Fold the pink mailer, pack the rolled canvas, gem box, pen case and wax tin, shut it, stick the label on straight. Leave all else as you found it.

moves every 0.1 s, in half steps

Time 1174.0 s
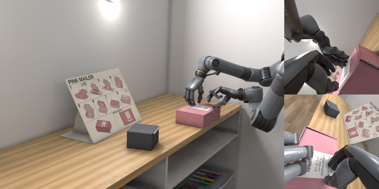C513 R575615729514599510417517447025t516526624i525567625m506567625r486567621e673582747 L594611713424563485563567460025t516474624i525433624m506433625r487459566e630606622

L493504503
hold
Ri501510502m500501500
hold
hold
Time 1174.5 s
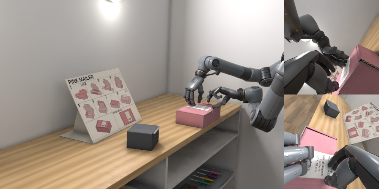C513 R575615729514599510417517447025t516526624i525567625m506568625r486567621e673582747 L594611713424563485563567460025t516474624i525433624m506433625r487459566e630606622

L513500484
L528498466500502500500
L531504461504504499500
Rm500499500 L527514464513508496500
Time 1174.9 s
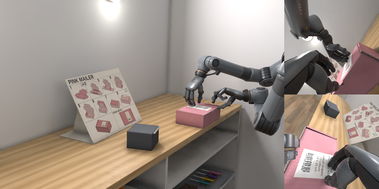C513 R575615729514599510417517447025t516526624i525567625m506568625r486567621e673582747 L600612706424564489562567461025t516474624i525433624m506433625r487459566e632608616

L518526467526516492500
L512534468536522490500
L506542467541526489500
L503546470539526489500e473482414
